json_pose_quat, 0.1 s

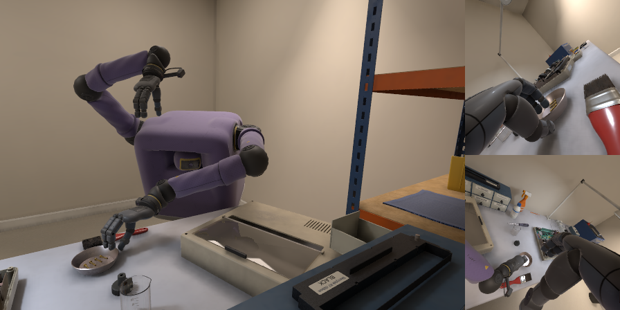R 476 8 368, 0 0 -100, 100 0 0, 83, tips 17 -11 104, 26 92 107, 7 92 107. L 647 -8 30, 51 -14 -85, -82 20 -53, 23, tips 16 -21 106, 26 -60 107, 7 -60 107. Camera 1187 416 390, -96 -21 -18, -21 98 2
{"right": {"position": [0.476, 0.008, 0.368], "rotation": [0.000, -0.707, -0.707, 0.001], "gripper": 0.083, "thumb": [0.017, -0.011, 0.104], "index": [0.026, 0.092, 0.107], "middle": [0.007, 0.092, 0.107]}, "left": {"position": [0.647, -0.008, 0.030], "rotation": [0.166, -0.592, 0.757, -0.221], "gripper": 0.023, "thumb": [0.016, -0.021, 0.106], "index": [0.026, -0.060, 0.107], "middle": [0.007, -0.060, 0.107]}}

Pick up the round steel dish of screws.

{"right": {"position": [0.476, 0.007, 0.368]}, "left": {"position": [0.647, -0.010, 0.026], "gripper": 0.013, "thumb": [0.016, -0.027, 0.106], "index": [0.026, -0.055, 0.107], "middle": [0.007, -0.055, 0.107]}}
